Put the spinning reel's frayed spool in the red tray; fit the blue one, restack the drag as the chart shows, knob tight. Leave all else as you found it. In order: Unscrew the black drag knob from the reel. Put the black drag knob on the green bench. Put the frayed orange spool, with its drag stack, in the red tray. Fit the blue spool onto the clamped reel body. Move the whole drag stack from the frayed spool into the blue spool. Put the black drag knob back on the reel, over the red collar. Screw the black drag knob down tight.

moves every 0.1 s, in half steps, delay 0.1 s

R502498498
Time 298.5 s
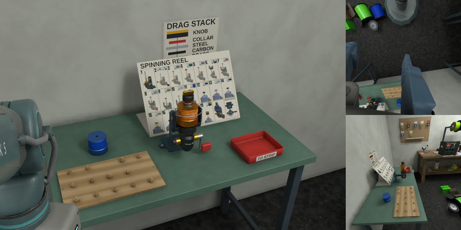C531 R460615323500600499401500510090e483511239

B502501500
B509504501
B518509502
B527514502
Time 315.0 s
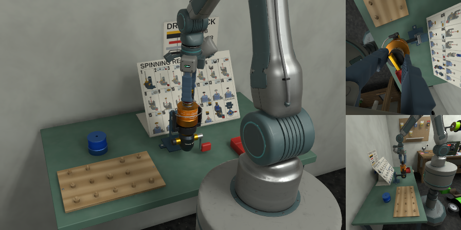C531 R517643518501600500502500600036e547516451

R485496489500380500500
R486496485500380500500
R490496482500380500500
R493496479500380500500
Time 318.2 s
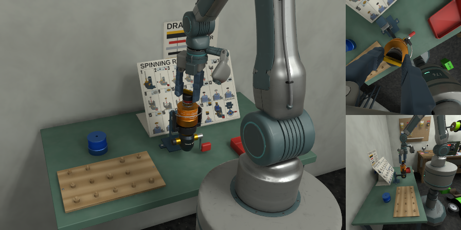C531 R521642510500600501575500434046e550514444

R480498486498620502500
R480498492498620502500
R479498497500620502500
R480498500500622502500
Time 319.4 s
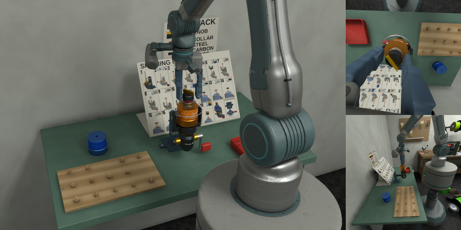C531 R512642514500600500400500509046e545516450

R512498518500620502500
R516498515502620500500
R519498512502620500500
R523498509500620500500
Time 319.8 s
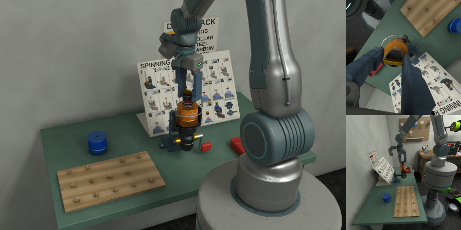C531 R514642518500600500440500580046e546517452

R526498504500620500500
R525496501500620500500
R523496495502620500500
R522498489500620500500
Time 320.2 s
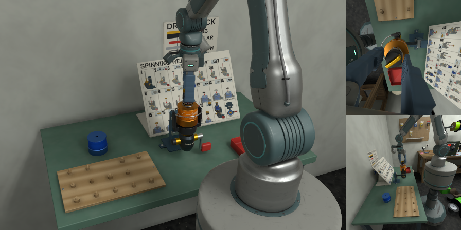C531 R518642519500600500519500598046e547516451

R519498483500620500500
R513498483500596500500
R506498488500552500500
hold
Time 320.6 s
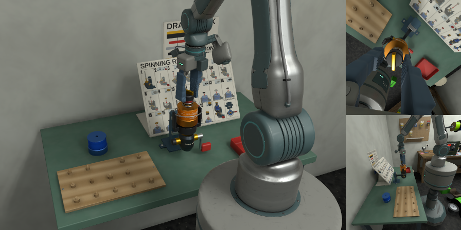C531 R521642517500600500580500560046e549515449

R502498500
hold
R502496498500500500481
hold
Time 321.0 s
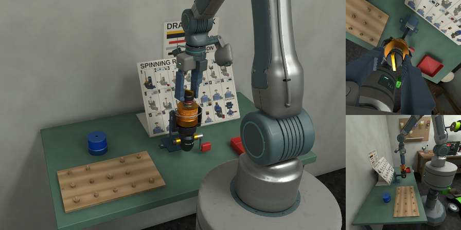C531 R521642517500600500581500558046e549515450

R500498498500492500500
R497498503502452500500
R491498506500410500500
R487498505500384500500
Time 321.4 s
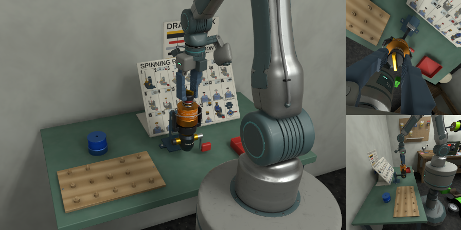C531 R520642517500600500568500573036e548516450

R484498504500378500500
R484498500502378500500
R483498496502380500500
R484498491500380500500
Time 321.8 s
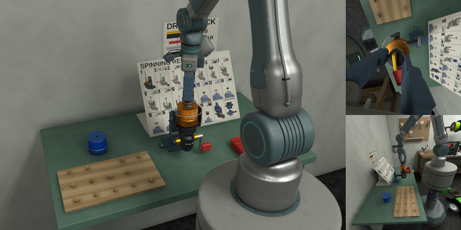C531 R517642518501600500491500600036e546516451

R485498487500380500500
R488498484500380500500
R492498481500380500500
R495498479500380500500
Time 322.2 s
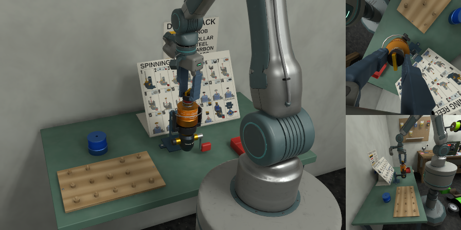C531 R514642517501600500420500560036e546516450

R499498478500380500500
R503498477498380500500
R507498478498380498500
R510498479500380498500
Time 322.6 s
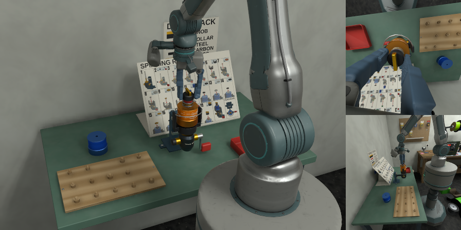C531 R513642513500600501402500481036e546515448

R514498480500380498500
R517498484500380498500
R520498487499380496500
R521498491499380496500
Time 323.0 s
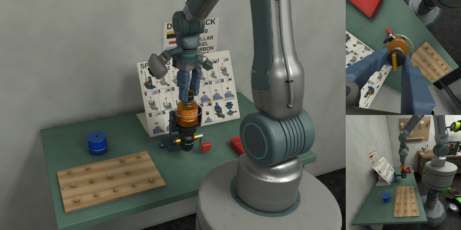C531 R515642510499600500449500414036e548514445

R521498495501380496500
R522498499502380498500
R521498503502380498500
R520498506503380497500
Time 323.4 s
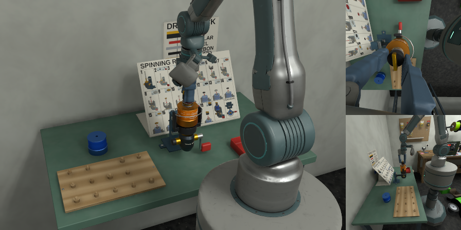C531 R518642510499600499530499404036e549514445

R517498511503380497500
R515498513503380497500
R511498514502380500500
R508498517502380500500
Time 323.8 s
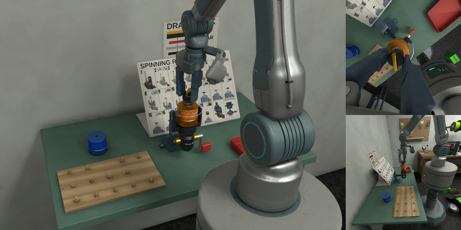C531 R521642512500600499591500458036e550514447

R504498516504388499510
R502498510504426499500
hold
hold
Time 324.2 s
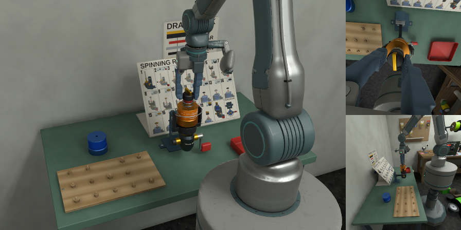C531 R522642515500600499598500519046e549515448

R501498496500508500500
R506496490500546500500
R508498482500590500500
R505498476500616502500
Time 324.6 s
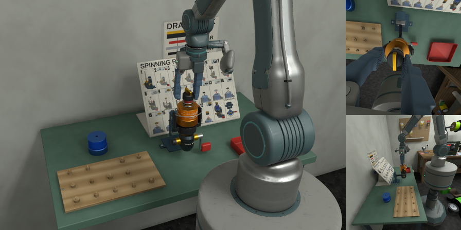C531 R522642514500600500600500501047e550514447

R497498476500622502500
R489496480500622502500
R483498481500620500500
R482498486498620500500
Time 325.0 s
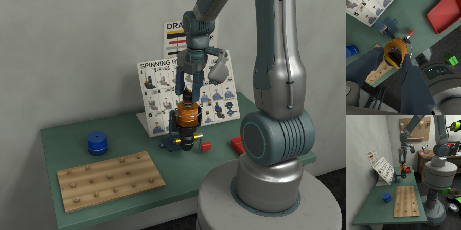C531 R521642510500600500568500426047e550514444

R481498490498620502500
R478498495500620502500
R479498497500620502500
R478498503500620502500
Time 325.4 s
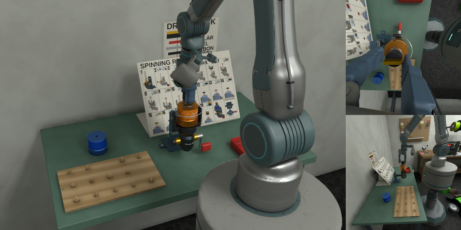C531 R517642508501600500491500400047e548514444

R481498508500622502500
R485498514500622502500
R487498515500620502500
R491496516500620502500
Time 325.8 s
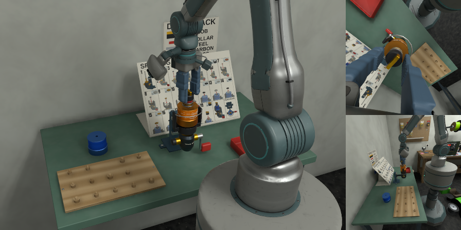C531 R513642511501600500420500441047e546515447

R494496520500620502500
R500498520500620502500
R505498521502620502500
R510498518502620502500
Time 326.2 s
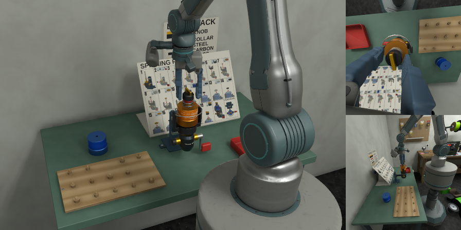C531 R512642515500600499402500520047e545516450

R514496517500620502500
R518498514500620500500
R521498512500620500500
R524498505500620500500
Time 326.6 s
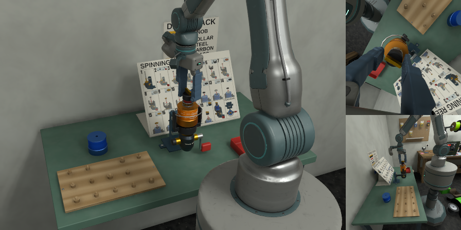C531 R514642519500600499449501586047e546517452

R525496501500620500500
R524496497500620500500
R523498493502620500500
R520498487502620500500
